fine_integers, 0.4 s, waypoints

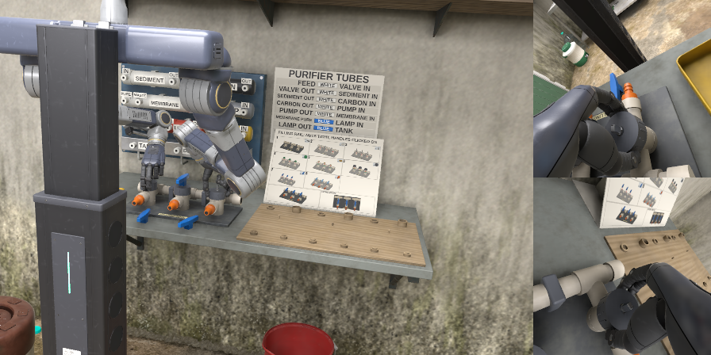R 490 -124 86, 0 0 -100, 57 -82 0, 50, tips 14 14 124, 24 80 125, 6 79 125, -10 43 56, -22 42 51. L 488 126 84, 0 1 -100, 97 25 0, 51, tips 16 -13 124, 23 -79 126, 6 -79 125, -10 -42 56, -22 -42 51. Base. Camera -1054 -599 582, 95 19 -26, 21 -97 7
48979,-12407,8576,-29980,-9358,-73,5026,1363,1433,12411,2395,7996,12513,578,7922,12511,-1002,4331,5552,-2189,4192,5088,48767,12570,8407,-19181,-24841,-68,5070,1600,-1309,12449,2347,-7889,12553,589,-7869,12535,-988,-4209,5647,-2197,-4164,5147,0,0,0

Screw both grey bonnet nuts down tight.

49117,-12380,8588,-29726,-10163,-9,5259,1368,1209,12423,2417,8206,12524,553,8126,12519,-1034,4276,5561,-2150,4190,5085,48729,12575,8394,-18501,-25373,-91,5299,1581,-1094,12459,2367,-8099,12566,589,-8081,12543,-1000,-4184,5641,-2147,-4123,5179,7,19,2
